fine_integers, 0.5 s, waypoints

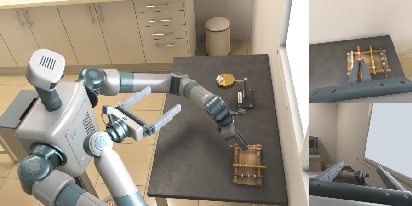R 475 11 530, 53 85 -7, 85 -53 -1, 128. L 736 211 86, 47 -1 -88, 9 -99 6, 9. Camera 756 -731 1257, -28 68 -68, 96 25 -15
47480,1121,53022,-16735,-9231,-15504,12800,73619,21064,8559,30125,1631,7484,885

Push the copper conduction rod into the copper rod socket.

47494,1183,53016,-16728,-9237,-15517,12800,69410,33400,17559,28948,8567,8558,0
